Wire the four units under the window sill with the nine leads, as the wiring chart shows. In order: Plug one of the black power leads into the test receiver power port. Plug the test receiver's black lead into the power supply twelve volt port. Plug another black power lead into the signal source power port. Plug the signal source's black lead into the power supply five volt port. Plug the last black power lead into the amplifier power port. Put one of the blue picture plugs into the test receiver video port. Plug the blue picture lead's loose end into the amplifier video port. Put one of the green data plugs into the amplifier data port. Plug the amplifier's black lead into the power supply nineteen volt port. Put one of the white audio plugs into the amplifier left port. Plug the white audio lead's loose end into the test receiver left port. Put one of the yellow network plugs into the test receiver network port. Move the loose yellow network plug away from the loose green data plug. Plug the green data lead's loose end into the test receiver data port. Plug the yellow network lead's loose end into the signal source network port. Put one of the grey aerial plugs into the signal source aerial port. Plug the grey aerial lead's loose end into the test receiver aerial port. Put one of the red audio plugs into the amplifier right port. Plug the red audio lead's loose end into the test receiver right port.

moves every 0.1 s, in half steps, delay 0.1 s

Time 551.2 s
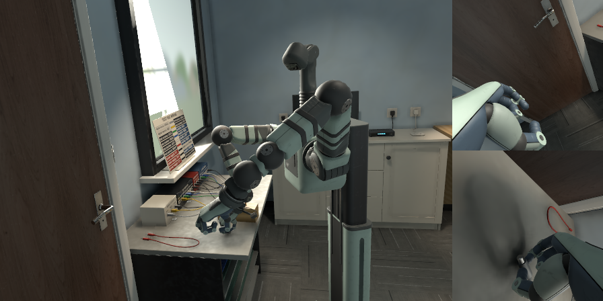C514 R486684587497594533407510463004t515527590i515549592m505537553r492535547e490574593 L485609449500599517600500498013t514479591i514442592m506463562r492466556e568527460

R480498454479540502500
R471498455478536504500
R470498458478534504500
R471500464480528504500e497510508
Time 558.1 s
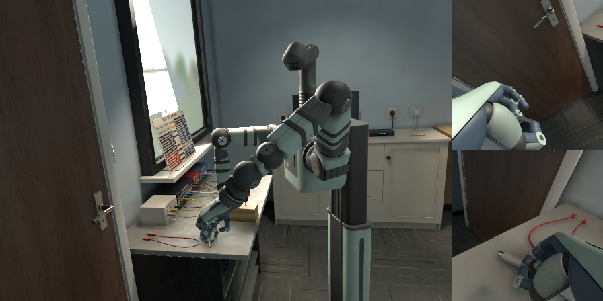C514 R466686567503586450400501495000t515530590i516545592m505536560r492534553e489578598 L485609449500599517600500498013t514479591i514442592m506463562r492466556e568527460

Ri501496498r500500498
Rm500500497r500500498
Rm500500497r500500498
hold
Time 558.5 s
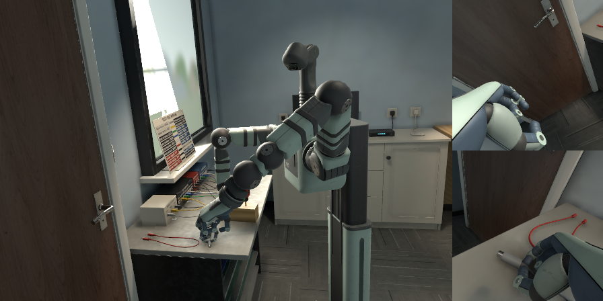C514 R466686567503586450400501495000t515530590i516545592m505537557r492534551e489578598 L485609449500599517600500498013t514479591i514442592m506463562r492466556e568527460

Rt500505498r500501498
Rm500501499
hold
hold
R502490499503504501500i501495498m500500499r500501499
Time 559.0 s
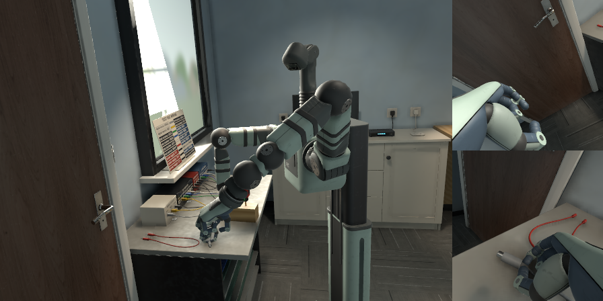C514 R466686567503586450400501495000t514530590i516545592m505537554r492535549e489578598 L485609449500599517600500498013t514479591i514442592m506463562r492466556e568527460

R500482500503508501500
R496480500503518501500i501495497r500501498
R491482504503528501500t501506498i500494497
R483484507500540500500t501506497e507478484
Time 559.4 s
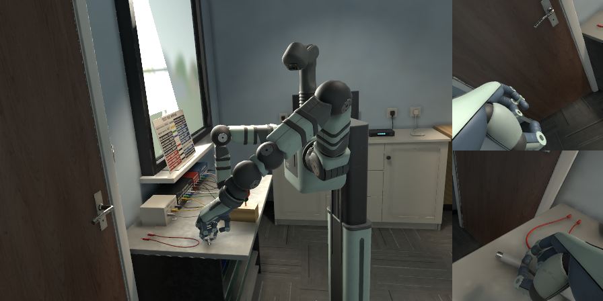C514 R465682567497588452400500505000t514530591i517544592m505537553r492536547e490572598 L485609449500599517600500498013t514479591i514442592m506463562r492466556e568527460

R480486508500552500500t501507497e510486466
R475484508500558500500i501493496m500501499e509498464
R470482512500564500500t501508497e505510474
R466482522500568500500e500520485
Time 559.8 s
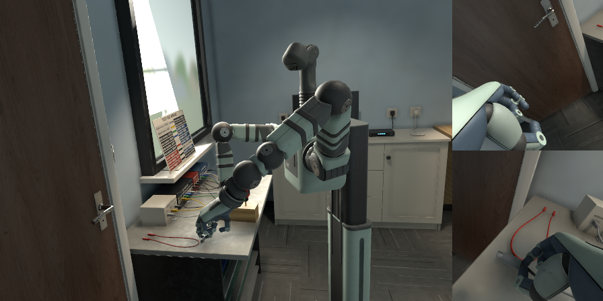C514 R459679569479587456410501543000t514530591i516544592m505538553r492536547e491571591 L485609449500598517600500498013t514479591i514442592m506463562r492466556e568527460

R463484532499570498500t501508496e499522487
R461486537499572498500
R461486537499572498500
R465484546497570499500e501516491
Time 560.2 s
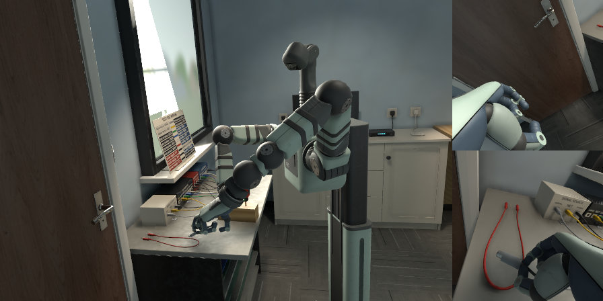C514 R450675576460587472445502583000t514530591i516544592m505538552r492536547e491575590 L484609449500599517600500498013t514479591i514442592m506463562r492466556e568527460

R470482559497570499500e499512498
R476480570497564499500
R482480574496558500500
R486482577496554500500
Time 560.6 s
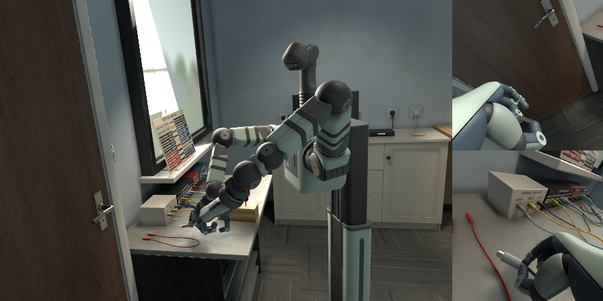C514 R444672588452587490488504599000t514530591i516544592m505538552r492536547e491576591 L485609448500598517600500498013t514479591i514442592m506463562r492466556e568527460

R491484579497550499500e496500517
R498486581500540500500e498492516
R502488581500530500500e497490519
R507490583500526500500e496490527
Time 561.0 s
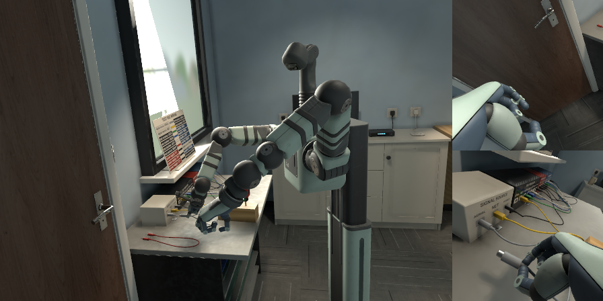C514 R441668608452587508527507596000t514530591i516544592m505538552r492536547e489575597 L484609449500598517600500498013t514479591i514442592m506463562r492466556e568527460

R509492582500524500500
R510496578500518500500
R507498572500512500500
R507500566
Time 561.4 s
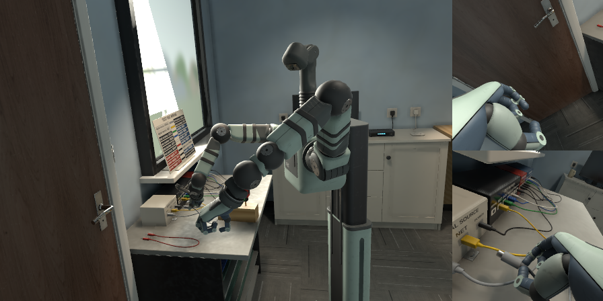C514 R443667623453587515541507591000t514530591i516544592m505538552r492536547e489573605 L485609449500599517600500498013t514479591i514442592m506463562r492466556e568527460

R508504564500500500500
R508506564500496500500
R507506560500494500500
R506506558500494500500
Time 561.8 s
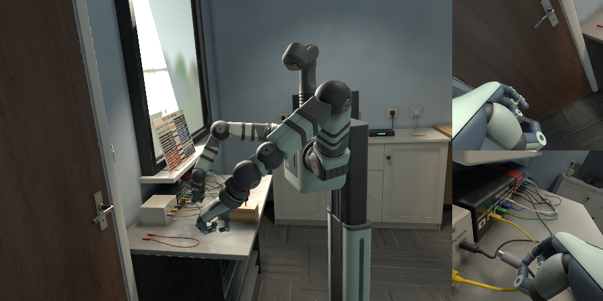C514 R444668639454587515542507590000t514530591i516544592m505538552r492536547e489572616 L485609449500599517600500498013t514479591i514442592m506463562r492466556e568527460

R506506552501494502500
R505504535
R503500514
R501498504
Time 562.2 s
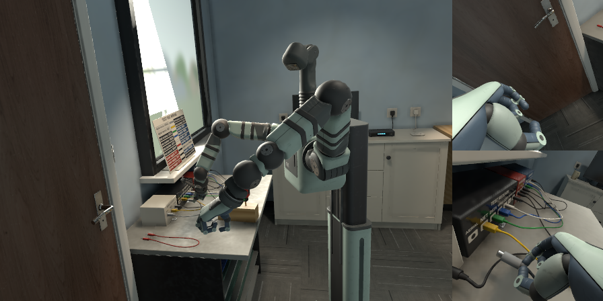C514 R445670648453587514539507592000t514530591i516544592m505538552r492536547e490572621 L485609449500599517600500498013t514479591i514442592m506463562r492466556e568527460

hold
hold
hold
Rt501505497i501495497
R502500499t501504498i501496498m500499501r500500501
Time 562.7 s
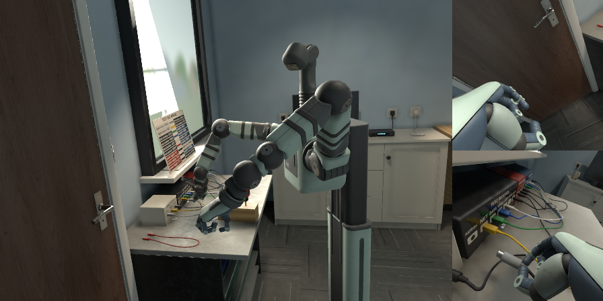C514 R445670648453587514539507592000t514530591i516544592m505538552r492536547e490572621 L485609449500599517600500498013t514479591i514442592m506463562r492466556e568527460

Rm500499502r500499502
Rm500499503
R503498501r500499502
hold
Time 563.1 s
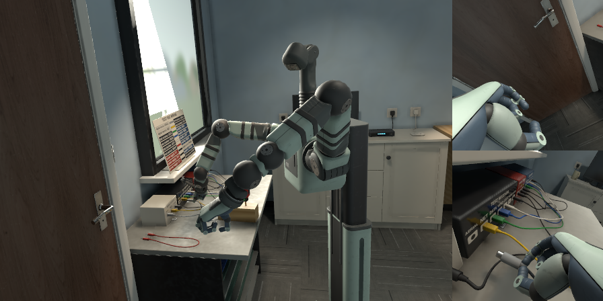C514 R445670648453587514539507592000t514530591i516544592m505537555r492535549e490572621 L484609449500599517600500498013t514479591i514442592m506463562r492466556e568527460

R500500506497500499500
R490506519497496497500
R481512529499494496500
R477516535498492494500
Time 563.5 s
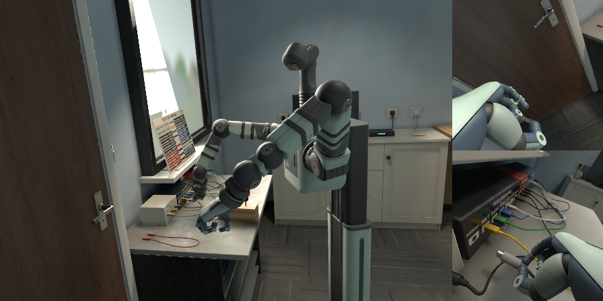C514 R443671651454588512537507593000t514530591i516544592m505537555r492535549e490573623 L485609449500599517600500498013t514479591i514442592m506463562r492466556e568527460

R477516533496492495500
R476512527497494497500
R478508520
R479506513499498498500
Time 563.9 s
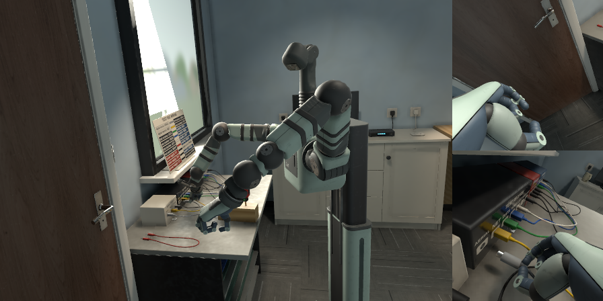C514 R438674657456590508533508594000t514530591i516544592m505537555r492535549e489576625 L484609449500599517600500498013t514479591i514442592m506463562r492466556e568527460

R481504507
R491500504
hold
hold
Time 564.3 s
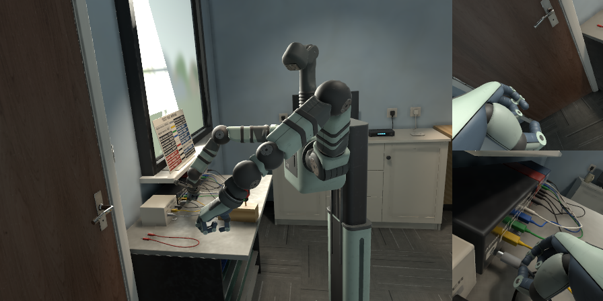C514 R434675658457590507533508594000t514530591i516544592m505537555r492535549e489580624 L484609449500599517600500498013t514479591i514442592m506463562r492466556e568527460

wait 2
R498500501
R494498502501500502500
R494498502
R496498501
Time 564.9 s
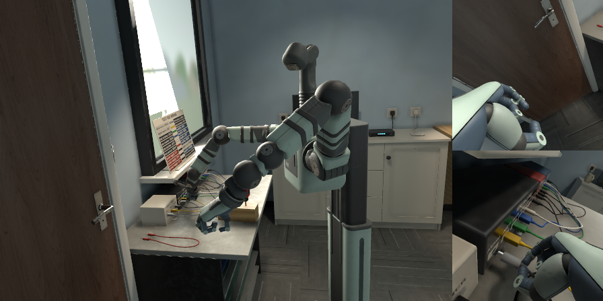C514 R434675658456590508533508594000t514530591i516544592m505537555r492535549e489580624 L484609449500599517600500498013t514479591i514442592m506463562r492466556e568527460

R496498501
R494498502500498500500
R495500504
R495500504
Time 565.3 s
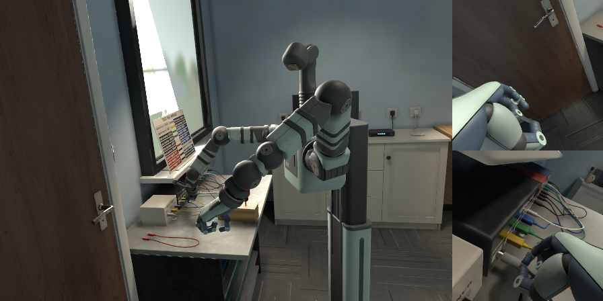C514 R432675658456590508532508594000t514530591i516544592m505537555r492535549e489581624 L485609449500599517600500498013t514479591i514442592m506463562r492466556e568527460

R496498501m500500501
Rt501506497i500495497m500501500
Ri501494497m500500499r500501499
Rt501507497i501494496m500500498
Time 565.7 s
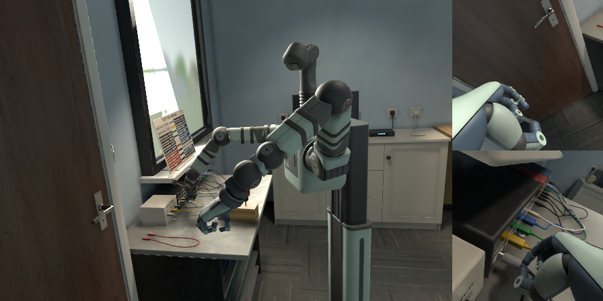C514 R432675658456590508532508594000t514530591i516544592m505537556r492535549e489581623 L485609449500599517600500498013t514479591i514442592m506463562r492466556e568527460

Rt502509496i502492495m500500498r500501498
R498498501501502504500t502511494i502490493
R496498500502504506500
R492498501m500500499
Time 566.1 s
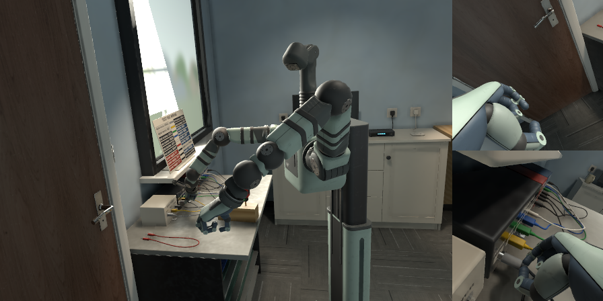C514 R432675658455589509533507594000t513530591i516544592m505538554r492536547e489582623 L485609449500599517600500498013t514479591i514442592m506463562r492466556e568527460

R488496503i502490494
R484494502
R481494501
R479494502
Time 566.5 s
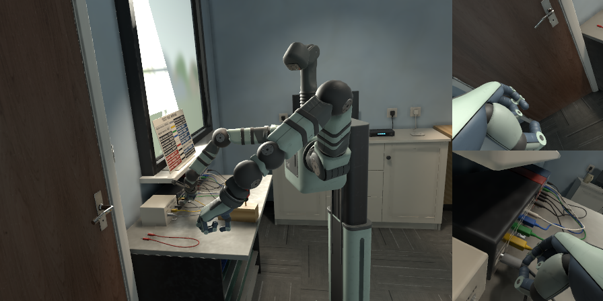C514 R431675659455589509534507594000t513530591i516544592m505537553r492536547e489583622 L485609449500599517600500498013t514479591i514442592m506463562r492466556e568527460

R477494503
R479494502
R477492501
hold
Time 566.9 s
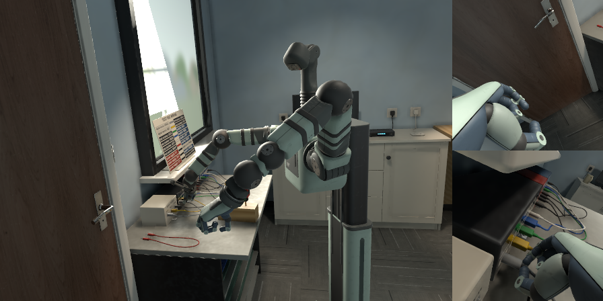C514 R430675659456589509534507594000t513530591i516544592m505537553r492536547e488584622 L485609449500599517600500498013t514479591i514442592m506463562r492466556e568527460

R477492503
hold
hold
R487494501
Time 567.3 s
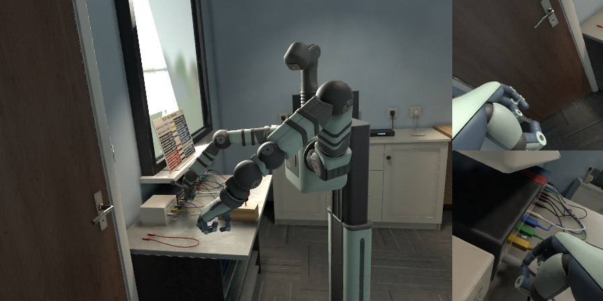C514 R430675659456589510534507594000t513531591i516545592m505537553r492536547e488585621 L485609449500599517600500498013t514479591i514442592m506463562r492466556e567528460

R496496501
R498498501t502506496i501494496m500500502r500500501
Rt502499499i500503499m500499506r500499504
Rt502494501i499509500m500500506
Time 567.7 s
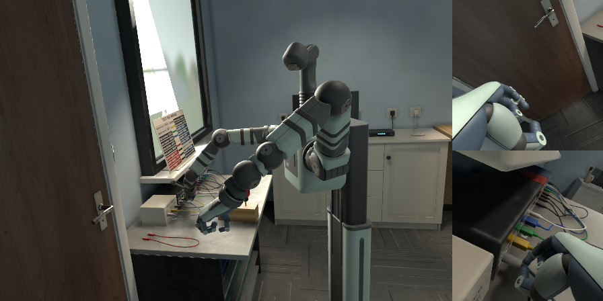C514 R430675659455589509534507594000t513531590i516545592m505537554r492536548e488583622 L484609449501599517600500498013t514479591i514442592m506463562r492466556e568527460

Rt502493501i499510500m500500504r500498506
Rt502492501i499509500m500500502r500499505
Rt502493501i499504500m500500504
Rt500498500
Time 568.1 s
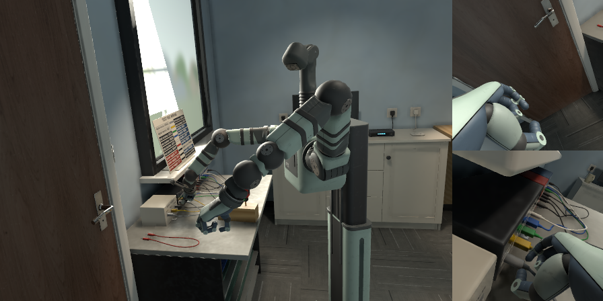C514 R429674658454588509533508594010t515523591i515555591m505537560r492534555e488583622 L484609449500599517600500498013t514479591i514442592m506463562r492466556e568527460

Rt500501500
Ri500501501
R505496502t500501500
R513488499
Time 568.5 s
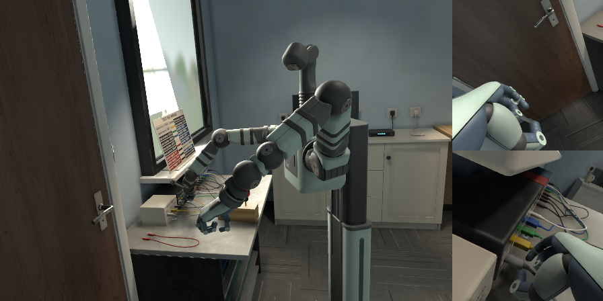C514 R429674658454589509533507594010t515524591i515555591m505537562r492534555e488583622 L485609449500599517600500498013t514479591i514442592m506463562r492466556e568527460

R523478497
R532466494i500499500
R536460492
R545448493
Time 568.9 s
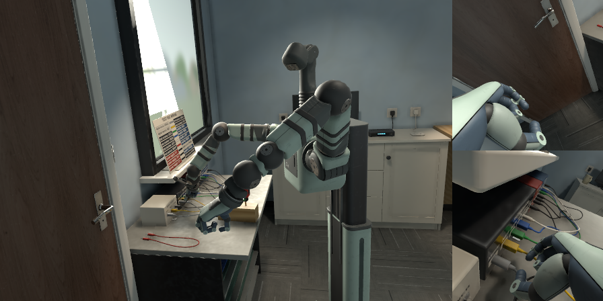C514 R434669657454588509533507594010t515524591i515555592m505537562r492534555e489576624 L484609449500599517600500498013t514479591i514442592m506463562r492466556e568527460

R552440490
R546448492
R535460495
R518478497
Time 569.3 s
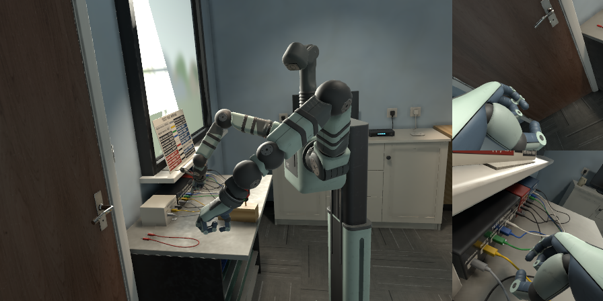C514 R444658655454588509533508594010t515524591i515555592m505537562r492534555e494562629 L485609449500599517600500498013t514479591i514442592m506463562r492466556e568527460

hold
hold
hold
hold
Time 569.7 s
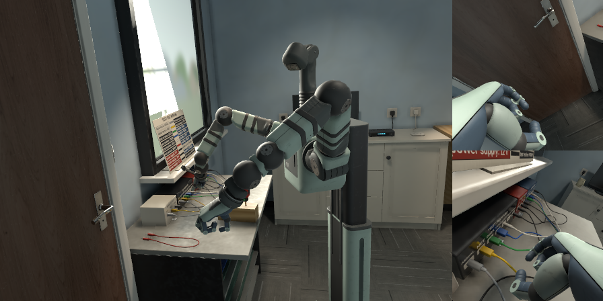C514 R445656655454589509533507594010t515524591i515555592m505537562r492534555e495559630 L484609449501599517600500498013t514479591i514442592m506463562r492466556e568527460

B503505501
B508514502
R501498497 B515525503
B520534505
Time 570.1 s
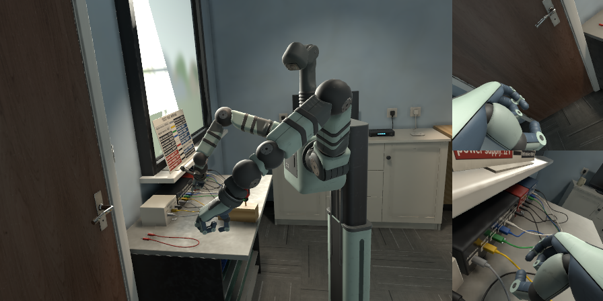C514 R443656649454588508533508594010t515524591i515555592m505537562r492534555e492559623 L483608444500599516600500499013t514479591i514442592m506463562r492466556e566527454

B525542507
B528547507
B530552508
B532555508
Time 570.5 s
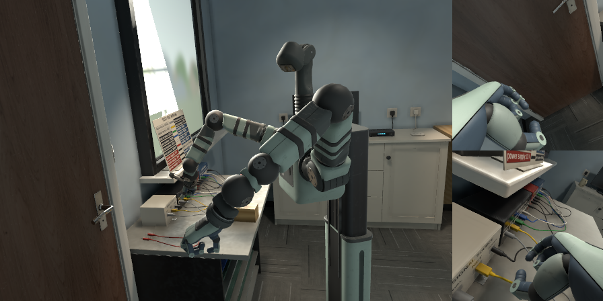C514 R433656626454589508531507595010t515524591i515555592m505537562r492534555e485559605 L477610421500598517600500501013t514479591i514442592m506463562r492466556e561528437

B533556508
B531553508
B530551508
B527546507
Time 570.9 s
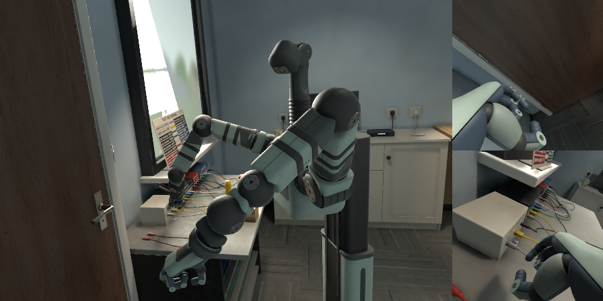C514 R420656592454589507529507596010t515524591i515555592m505537562r492534555e471559570 L470610388500598518600500503013t514479591i514442592m506463562r492466556e553527405

B523540506
B518531505
B513522503
B507512502
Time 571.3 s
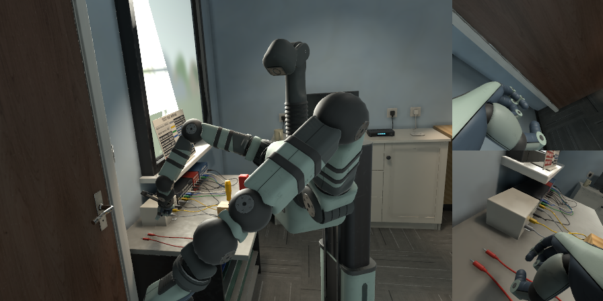C514 R414656574454588507527507596010t515524591i515555592m505537562r492534555e465559553 L467610371499598517600500505013t514479591i514442592m506463562r492466556e550527389

hold
hold
hold
hold
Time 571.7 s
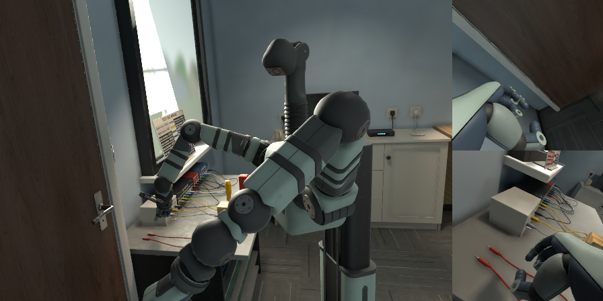C514 R414656574454588506527508596010t515524591i515555592m505537562r492534555e465559552 L467609371499599517600500505013t514479591i514442592m506463562r492466556e550527388

hold
hold
hold
hold
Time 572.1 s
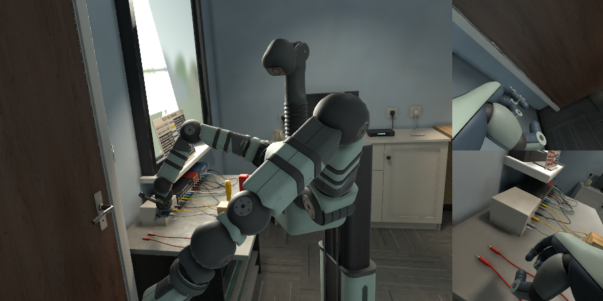C514 R414656573454589506527507596010t515524591i515555592m505537562r492534555e465559551 L467609370499598517600500505013t514479591i514442592m506463562r492466556e549527387

R494510517503498501500
R487522531505498502500
R484536541505496502500
R484544547505496502500
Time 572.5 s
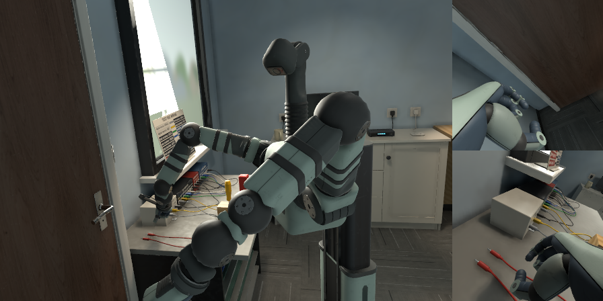C514 R411659578453588508526505597010t515524591i515555592m505537562r492534555e464562552 L467609370499599517600500505013t514479591i514442592m506463562r492466556e549527387

R485548549507496501500
R486548546507496501500
R487544538503498503500
R485542527503498503500
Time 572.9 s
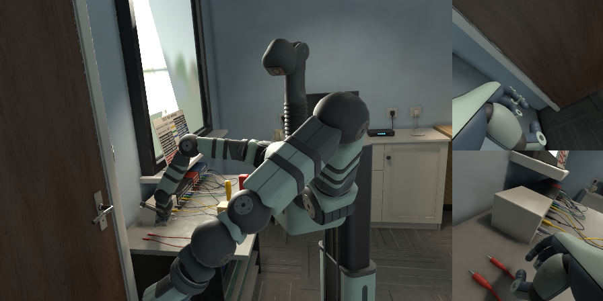C514 R407671589452587511523501597010t515524591i515555592m505537562r492534555e461575554 L467609371499599517600500505013t514479591i514442592m506463562r492466556e549527387

R486534519
R490528513
R496514506
R501504502
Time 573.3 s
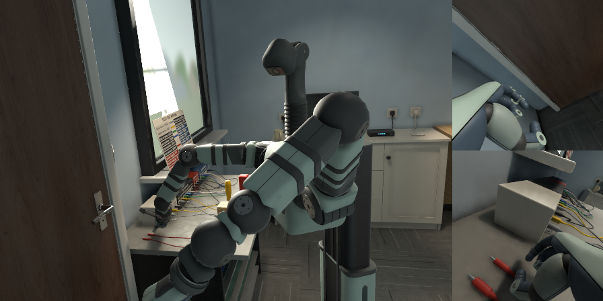C514 R405678592451587511522500597010t515524591i515555592m505537562r492534555e460582553 L467609371499599517600500505013t514479591i514442592m506463562r492466556e549527387

hold
R502498499
hold
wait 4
R502498499e502502506
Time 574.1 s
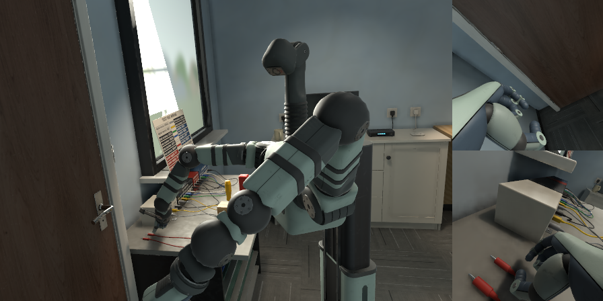C514 R404678592451587511522500598010t515524591i515555592m505537562r492534555e460583553 L467609371499599517600500505013t514479591i514442592m506463562r492466556e549527387

Re504508522
Re506514532
Re509516533
Re510518530 Le499506503
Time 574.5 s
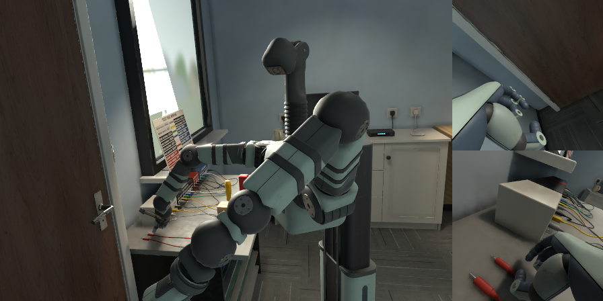C514 R405678592451587511522500598010t515524591i515555592m505537562r492534555e462585559 L467609371499599517600500505013t514479591i514442592m506463562r492466556e549528387

Re512518530
Re512518530
Re510518524
Re506514515
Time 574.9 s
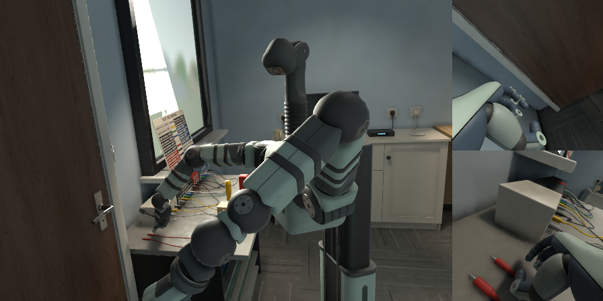C514 R405678592451587511522500597010t515524591i515555592m505537562r492534555e464588566 L467609371499599517600500505013t514479591i514442592m506463562r492466556e549528387

R500498500 Le495500498
Re499504498
Le492500497
hold
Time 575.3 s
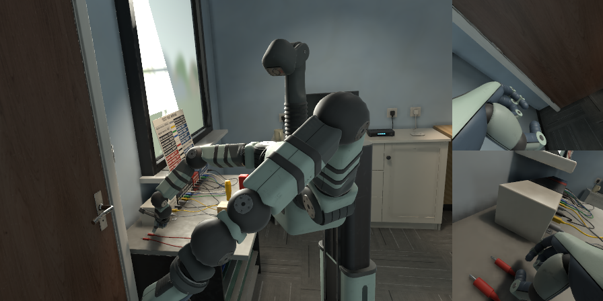C514 R404678592451587511522500598010t515524591i515555592m505537562r492534555e465589566 L467609371499599517600500505013t514479591i514442592m506463562r492466556e550528388

Ri500499500
R498506501496508501500t500501499i500498499
R491512504491516504500t499500500i500499500
R491516504493514503500t500501500
